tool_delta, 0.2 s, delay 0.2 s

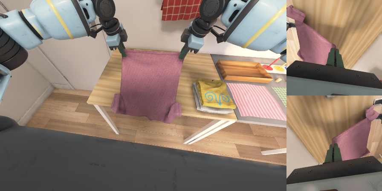R 184 290 441, -15 96 24, -15 22 -96, 3. L -98 307 482, 20 96 18, 11 -21 97, 3. Base. Head 8 55. Camera 535, 0 82 58, 100 0 0

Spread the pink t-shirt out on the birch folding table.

R501497503500500500497 L500503503500500500498 B571495500
